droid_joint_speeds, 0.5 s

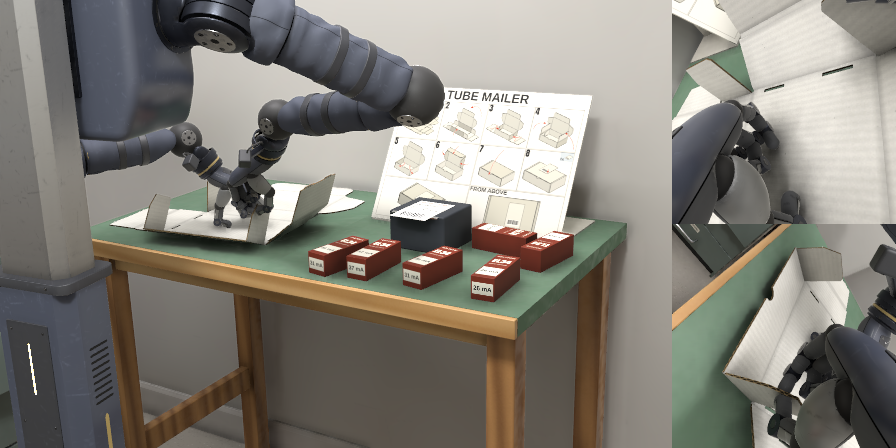R joints 54 42 -92 118 42 -47 -8, 393 -50 866, 27 -10 -96, 6 99 -8, 0, tips 17 36 106, 19 50 107, 6 44 69, -10 40 61, -21 39 56. L joints 22 21 -40 88 46 -58 -28, 497 54 799, 2 0 -100, -50 86 -1, 27, tips 16 -17 106, 16 -76 107, 6 -44 75, -10 -40 66, -22 -39 60. Torso joints 780. Base. Camera -1079 -984 1355, 85 44 -28, 45 -89 -4

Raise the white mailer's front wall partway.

[0.20, -0.24, -0.01, -0.62, 0.83, 0.01, -0.55, 1.00, 0.000, 0.000, 0.000, -0.001, 0.002, 0.002, 0.000, 0.000, -0.010, 0.000, 0.002, -0.008, -0.001, 0.002, -0.004, 0.00, 0.00, 0.00, 0.00, 0.00, 0.00, 0.00, 0.69, 0.000, 0.000, 0.000, 0.000, 0.000, 0.002, 0.000, 0.000, 0.000, 0.000, 0.000, 0.000, 0.000, 0.000, 0.000, 0.000, 0.000, 0.000, 0.000]
